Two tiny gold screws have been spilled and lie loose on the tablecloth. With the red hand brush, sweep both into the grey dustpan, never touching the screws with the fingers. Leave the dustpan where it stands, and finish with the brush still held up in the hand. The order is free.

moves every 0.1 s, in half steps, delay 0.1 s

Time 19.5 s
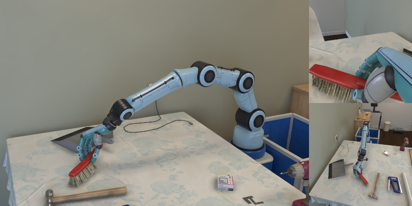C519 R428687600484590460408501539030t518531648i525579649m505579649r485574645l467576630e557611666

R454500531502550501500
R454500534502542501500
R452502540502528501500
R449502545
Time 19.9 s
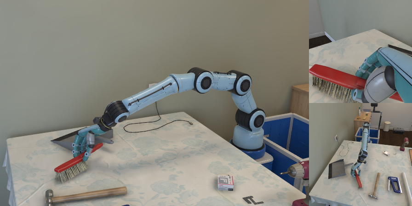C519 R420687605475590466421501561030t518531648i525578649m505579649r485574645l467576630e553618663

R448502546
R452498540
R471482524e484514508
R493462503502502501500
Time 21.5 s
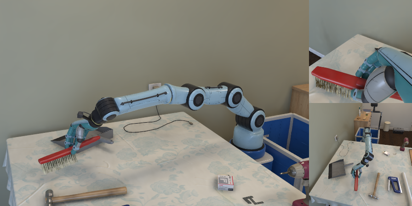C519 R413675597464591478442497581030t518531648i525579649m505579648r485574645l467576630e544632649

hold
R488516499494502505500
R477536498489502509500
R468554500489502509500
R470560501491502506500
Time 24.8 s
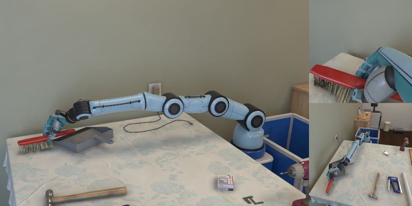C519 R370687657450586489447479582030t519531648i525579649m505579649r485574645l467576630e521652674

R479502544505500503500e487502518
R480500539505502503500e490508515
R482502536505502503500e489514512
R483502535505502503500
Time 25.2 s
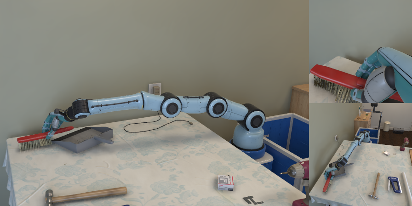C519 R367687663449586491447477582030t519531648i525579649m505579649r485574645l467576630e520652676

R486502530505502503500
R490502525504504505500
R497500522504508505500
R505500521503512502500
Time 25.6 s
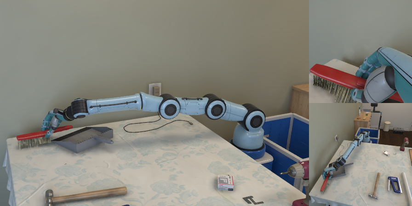C519 R365687669447585494449474582030t519531648i525579649m505579649r485574645l467576630e518655678

R513500519500514500500
R519500518498518499500
R523500516497518498500t500526492
R524500514495520497500
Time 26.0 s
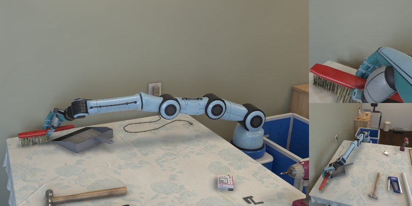C519 R366687672447585498456474586030t519531648i525579649m505579649r485574645l467576630e518655678

R527498514493522495500
R530498514492524497500
R533498516492524497500
R535498517492526497500
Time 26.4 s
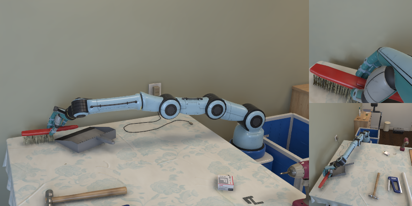C519 R371687674448585501466478592030t519531648i525579649m505579649r485574645l467576630e519654677

R535498520491526496500
R532500520491526496500
R533500523491524496500
R530500524492524497500
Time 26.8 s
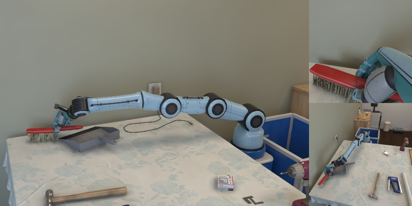C519 R376687677450586504479484596030t519531648i525579649m505579649r485574645l467576630e519652677

R529500525492524497500
R527500524494522498500
R525498523494520498500
R522496518494518498500
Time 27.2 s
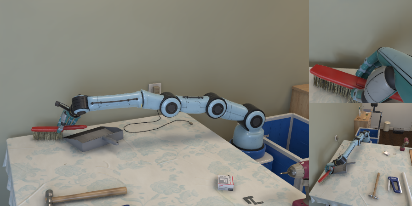C519 R380687681451587506491488599030t519531648i525579649m505579649r485574645l467576630e519651677

R514484508
R508470499e496498495
R503448495500498500500e501476498
R500436500502492501500e508456503
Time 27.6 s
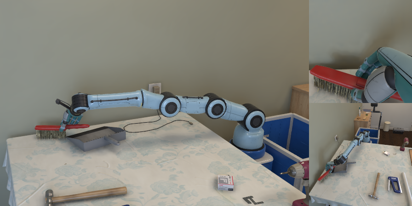C519 R383685683452588507498490599030t517531647i525579649m505580649r485574645l467576630e519651677

R494440515506484502500e518424515
R489456529510476502500
R487478540513470502500
R484488543515466503500
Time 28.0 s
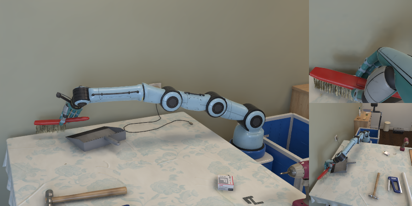C519 R381677685451587506489487598030t517531647i525579649m505580649r485574645l467576630e522639680

R485496546517466504500
R486498544517464507500
R488500545517464507500
R489500546517464507500t504526493
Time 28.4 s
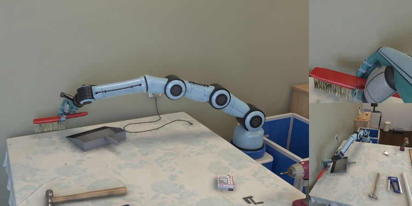C519 R379676692449586505471477593030t517531647i525579649m505580649r485574645l467576630e527627686

R488502548516466509500
R489506546514466508500
R490514542510470507500
R494522533507476505500
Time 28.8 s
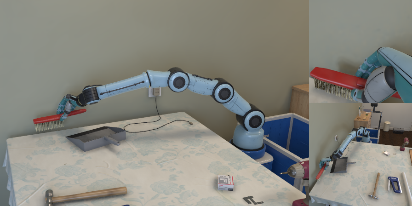C519 R376677699445583502455468584030t517531648i525579649m505580649r485574645l467576630e531621693

R497520522
hold
hold
hold
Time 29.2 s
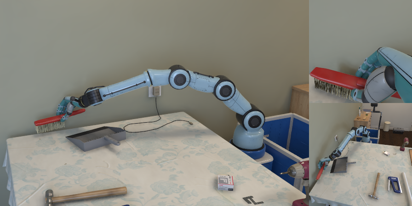C519 R376680702444583500449466579030t517531648i525579649m505580649r485574645l467576630e531621695

hold
hold
hold
R499496502t505527492m500491497
hold
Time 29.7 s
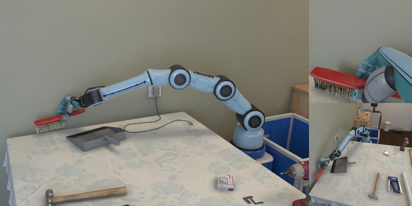C519 R376680702444583500449466579030t517531648i525579649m505580649r485574645l467576630e531621695

hold
hold
R485500490499492502500
R466502479499484502500
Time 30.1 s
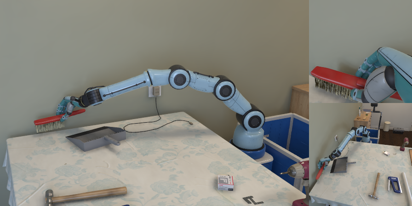C519 R375679702444583499449466579030t518531648i525579649m505579649r485574645l467576630e531621695

R442506464499474502500
R426508453500468500500
R422514450499466502500
R427520454499468502500
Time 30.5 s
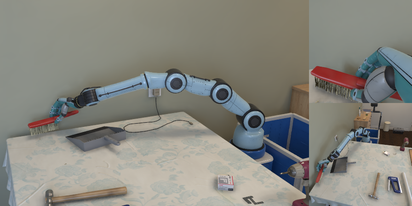C519 R365681696445583491437466570030t518531648i525579649m505579649r485574645l467576630e525629696

R444524465500476503500
R463528476500484503500
R481526482499490502500
R497520483497492500500
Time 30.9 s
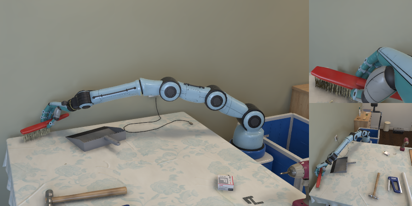C519 R358686691446583485430466563030t518531648i525579649m505579649r485574645l467576630e520638696

R510510482497492500500
R521504478497492500500
R532500471497490498500
R541500466495488497500
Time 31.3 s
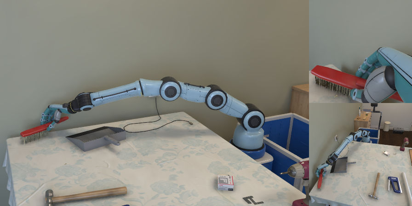C519 R360687687447583482427467560030t519531648i525579649m505579649r485574645l467576630e521635696

R547498465496486495500
R550498464495486494500
R550498464495486494500
R550498464493486493500
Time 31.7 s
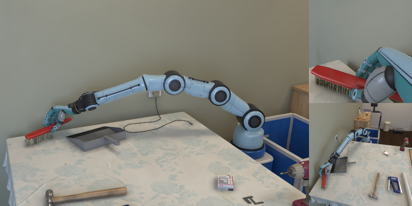C519 R368687681451584476422470555030t519531648i525579649m505579649r485574645l467576630e526626695

R550498467494486491500
R551498470495486489500
R546492473495488489500
R539486476494490491500
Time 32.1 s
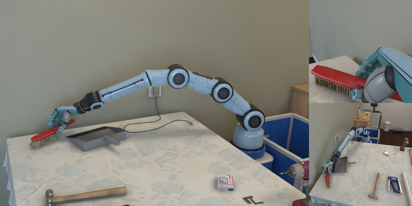C519 R376687676457585470417475550030t519531648i525579649m505579649r485574645l467576630e531618695

R527466480494494491500
R518448478495500494500
R523434460496508495500
R535432437496514495500
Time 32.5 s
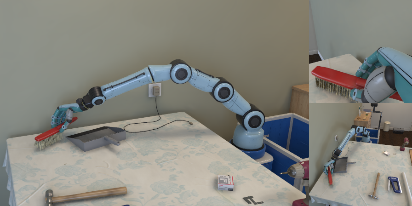C519 R379681672460586468416480550030t519531648i525579649m505579649r485574645l467576630e533612694

R551450411496520492500
R561468396496522492500t502527491m500493497
R569486387494522491500
R572494384495522494500
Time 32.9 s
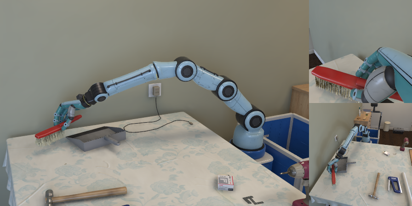C519 R388675657460587470421485560030t518531648i525579649m505579648r485574645l467576630e539607685

R572496384495522494500
R573498383495524494500
R573498383493524493500
R573500383493522493500
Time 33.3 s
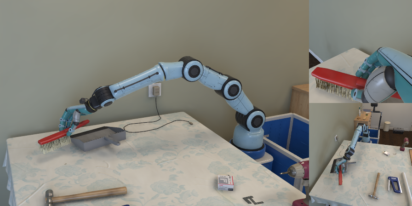C519 R399675639459587472429489570030t518531648i525579649m505579648r485574645l467576630e545605675

R575500384493522493500
R575500384493522493500
R575500384493522493500
R573504385493522493500e520508431
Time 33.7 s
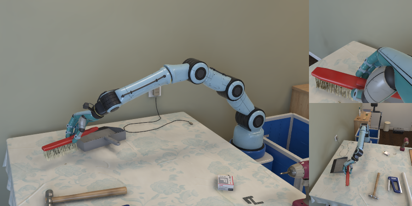C519 R409675623459587473437494577030t518531648i525579649m505579648r485574645l467576630e549605667

R570514390493520495500
R565524397493518495500
R553528415495514497500
R542524434497512498500
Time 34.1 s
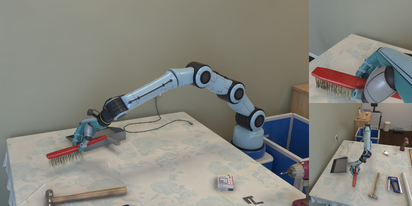C519 R421678604459588475446499584030t518531648i525579649m505579648r485574645l467576630e552608654

R526516460
hold
hold
hold
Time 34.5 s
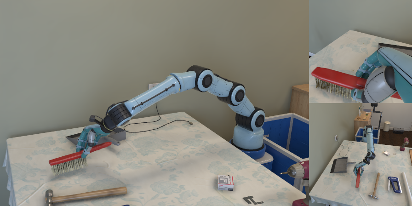C519 R424680599459588476449500586030t518531648i525579649m505579648r485574645l467576630e553610651

R500498500
hold
R498500503
R490512515
R482526526
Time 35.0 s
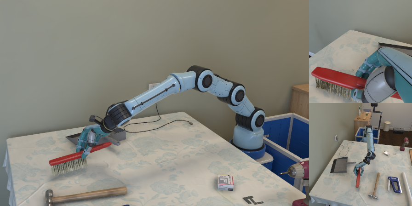C519 R424680599459588476449500586030t518531648i525579649m505579648r485574645l467576630e553610651

R477534535
R476534537
R476528537
R475520539
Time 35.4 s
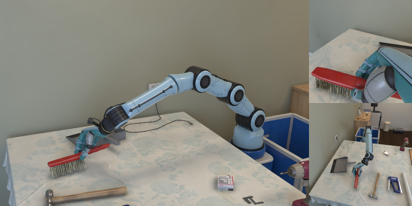C519 R421685604459588476449500586030t518531648i525579649m505579648r485574645l467576630e550612653

R475512539
R475504539
R472504539
R468502541
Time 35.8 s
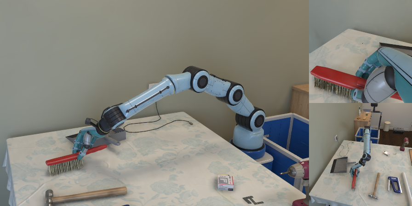C519 R417687610459588476449500586030t518531648i525579649m505579648r485574645l467576630e548612656

R463504550500502500500
R457502558
R449502569
R443502575500502500500
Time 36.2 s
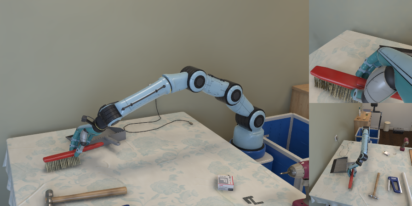C519 R411687618459588476449500586030t518531648i525579649m505580648r485574645l467576630e545614660

R439500579
R435500582500504500500
R437500583500506500500
R435500582502508501500
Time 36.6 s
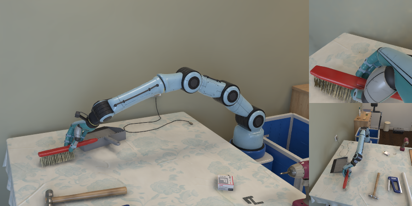C519 R401687630459588476450501587030t518531648i525579649m505580648r485574645l467576630e539618666

R437500583502510501500
R438500581500512503500
R440502582500516503500
R441500583500518503500
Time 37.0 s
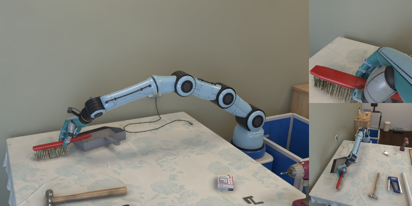C519 R391687643458588478455501589030t518531648i525579649m505580648r485574645l467576630e532624670

R447502582502518501500
R452502579500516500500
R460500574500516500500
R466500569502514501500
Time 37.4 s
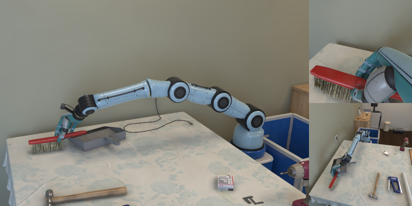C519 R383687656456588482463501593030t518531648i525579649m505580648r485574645l467576630e525634674

R476500566502514501500t503526492i499481494m500493499
R481500562502512501500
R486500561500512500500
R489500561500512500500
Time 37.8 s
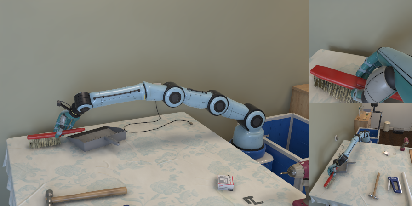C519 R379687667455588485470500595030t518531648i524579649m505579649r485574645l467576630e522640678

R492500560500512500500
R492500556502510501500
R494500557502510501500
R495500553502510501500
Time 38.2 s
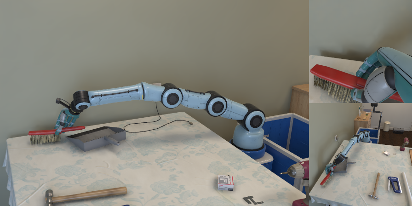C519 R377687676454588488476501597030t519531648i524579649m505579649r485574645l467576630e520641681

R495500548
R496500544500508500500
R497498539
R497498535500506500500
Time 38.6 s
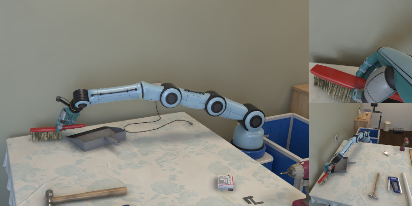C519 R377687684453588490480501598030t519531648i524579649m505579649r485574645l467576630e519642684

R500494524502506501500
R500488514
R502476504
R504460498500498500500
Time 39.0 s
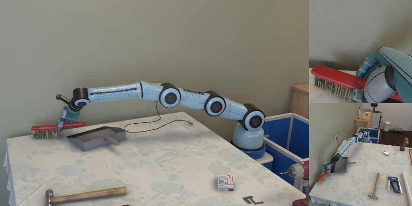C519 R377687688453588492483500599030t518531648i524579649m505579649r485574645l467576630e519643685

R514440500500492500500
R527426507500486500500
R547438516500482500500e565348526
R564460523500478500500e580332532
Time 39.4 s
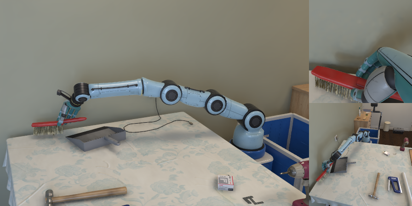C519 R379678688454588490479500598030t518531648i524579649m505579649r485574645l467576630e524630687

R576482527500476500500e588338535
R592492533500472500500
R605494535499468502500t502526492m501492497
R620494538500464500500
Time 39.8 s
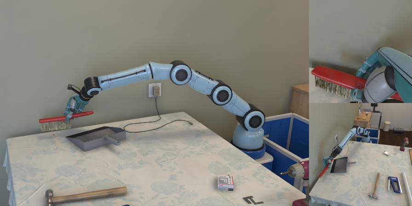C519 R391675692455588484466500594030t518531648i524579649m505579649r485574645l467576630e538605693

R626494540500462500500
R626498540498464499500
R620504538498466499500
R603510534498472499500
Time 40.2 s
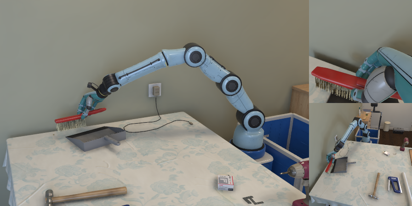C519 R410675698459588475448499585030t518531648i524579649m505579649r485574645l467576630e556587701

R581512528500478500500
R553510518
R529506511
R512502504500498497500
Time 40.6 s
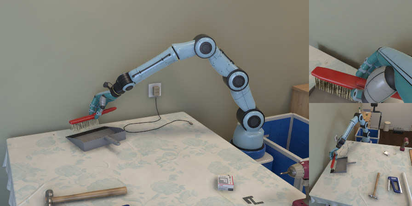C519 R423677702462588471438499579030t518531648i524579649m505579649r485574645l467576630e564581704

hold
hold
hold
R493514500
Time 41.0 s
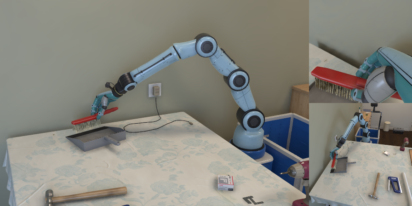C519 R423677702463588470438500578030t518531648i524579649m505579649r485574645l467576630e564581704

R487530498499498502500
R477540494
R473536490
R470522486
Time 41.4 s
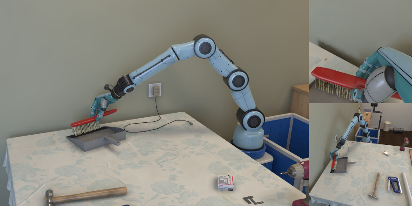C519 R421681701463588470437500578030t518531648i524579649m505579649r485574645l467576630e560584704

R468512483
R467504481500498500500
R465500483500496500500
R464498485500494500500
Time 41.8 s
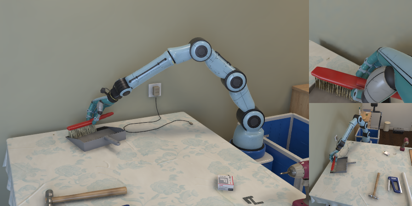C519 R416684699463588470437500577030t518531648i524579649m505579649r485574645l467576630e556587703

R464498485499492502500
R463500484499492502500
R463498486499492502500
R463498486499492502500
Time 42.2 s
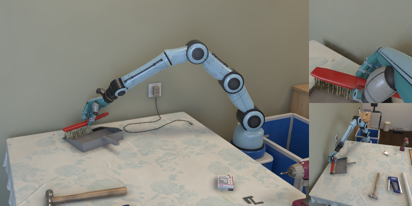C519 R410684696465588468434500575030t517531648i524579649m505580649r485574645l467576630e552591702

R463498486499492502500
R463498486499492502500
R463496486499492502500
R465498487499492502500
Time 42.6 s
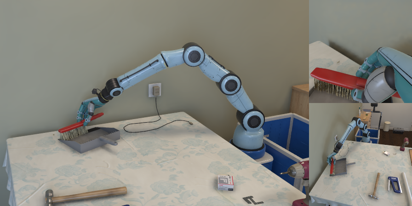C519 R405684694466588466430500572030t517531648i524579649m505580649r485574645l467576630e548594702

R466498489499492502500
R475498490
hold
hold
